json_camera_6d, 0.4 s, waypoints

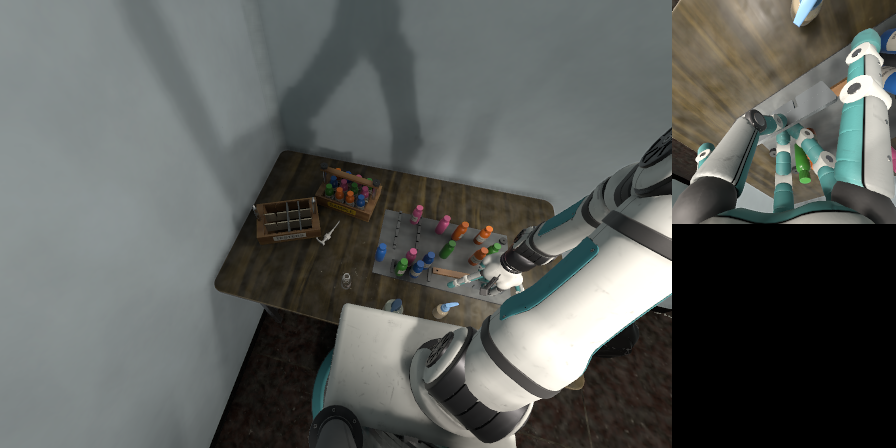R 452 178 827, 1 52 86, 24 -83 50, 1, tips 0 -7 145, 102 -33 139, 6 7 147, -6 7 147, -102 -33 139. Base. Camera 923, 0 -52 -86
{"arm": {"position": [0.452, 0.178, 0.827], "rotation": [-0.971, -0.199, 0.130, 0.237, -0.833, 0.500], "gripper": 0.001, "thumb": [0.000, -0.007, 0.145], "index": [0.102, -0.033, 0.139], "middle": [0.006, 0.007, 0.147], "ring": [-0.006, 0.007, 0.147], "little": [-0.102, -0.033, 0.139]}, "base": [0.000, 0.000, 0.000]}

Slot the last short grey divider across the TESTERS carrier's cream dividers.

{"arm": {"position": [0.366, 0.132, 0.816], "rotation": [-1.000, -0.008, 0.011, 0.013, -0.855, 0.519], "gripper": 0.000, "thumb": [0.000, 0.004, 0.138], "index": [0.100, -0.033, 0.140], "middle": [-0.003, -0.004, 0.138], "ring": [0.003, -0.004, 0.138], "little": [-0.094, -0.031, 0.143]}, "base": [0.000, 0.000, 0.000]}
